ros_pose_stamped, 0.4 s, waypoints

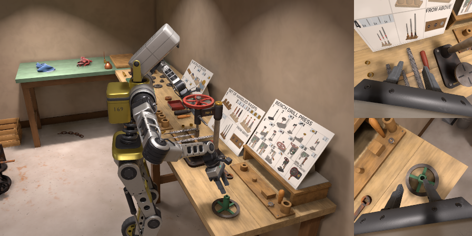R 396 -415 102, 42 -23 -88, -49 -87 0, 52. L 391 212 172, 51 -17 -84, -31 -95 0, 50. Base. Camera 14 -1520 1005, 13 89 -44, 99 -14 1
right_pose: {position: {x: 0.3957, y: -0.4149, z: 0.1018}, orientation: {x: 0.938, y: -0.244, z: 0.238, w: 0.059}}
right_gripper: {position: 0.0524}
left_pose: {position: {x: 0.3909, y: 0.2116, z: 0.1725}, orientation: {x: 0.947, y: -0.151, z: 0.279, w: 0.047}}
left_gripper: {position: 0.0504}
base: {forward: 0.0000, left: 0.0000, turn_left: 0.000}

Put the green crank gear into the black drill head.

right_pose: {position: {x: 0.3812, y: -0.4375, z: 0.1008}, orientation: {x: 0.929, y: -0.276, z: 0.235, w: 0.067}}
left_pose: {position: {x: 0.3907, y: 0.2115, z: 0.1732}, orientation: {x: 0.947, y: -0.153, z: 0.279, w: 0.045}}
base: {forward: -0.0001, left: 0.0000, turn_left: 0.000}
